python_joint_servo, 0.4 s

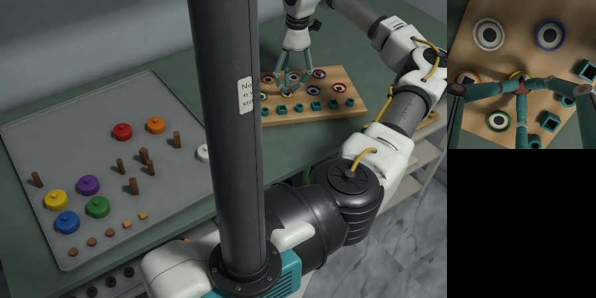R joints 98 71 -81 75 -93 97 26, 580 -502 50, 0 0 -100, -93 37 0, 10, tips 0 -10 199, 10 6 199, -10 6 199. Torso joints 219. Base. Camera -164 134 836, 59 -33 -74, -49 -87 0
arm.servo_j([1.714, 1.237, -1.416, 1.313, -1.621, 1.691, 0.447])
arm.gripper.move(0.010)
arm.move_thumb(0.000, -0.010, 0.199)
arm.move_index(0.010, 0.006, 0.199)
arm.move_middle(-0.010, 0.006, 0.199)
torso.move(0.219)
base.move(0.000, 0.000, 0.000)

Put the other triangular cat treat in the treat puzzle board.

arm.servo_j([1.692, 1.242, -1.419, 1.323, -1.625, 1.660, 0.461])
arm.gripper.move(0.000)
arm.move_thumb(0.000, -0.008, 0.199)
arm.move_index(0.006, 0.003, 0.198)
arm.move_middle(-0.007, 0.004, 0.198)
